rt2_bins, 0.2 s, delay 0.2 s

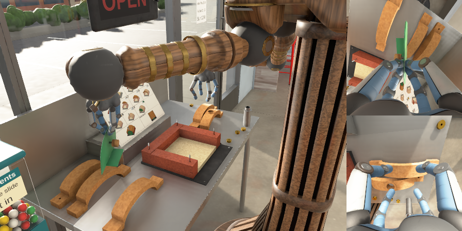R 524 -422 159, 0 0 -100, -71 -71 0, 91, tips 0 -55 178, 56 0 179, 0 55 179, -55 0 178. L 582 358 284, 0 0 -100, 29 96 0, 3, tips 0 13 177, 10 0 179, 0 -10 179, -11 2 178. Base. Camera -125 1025 787, 47 -77 -43, -86 -50 -4

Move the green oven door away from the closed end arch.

0 128 128 128 128 128 128 137 128 128 128 128 128 128 128 128 128 128 128 128 120 125 118 128 128 99 255 128 128 128 128 129 127 128 128 128 128 128 128 128 128 128
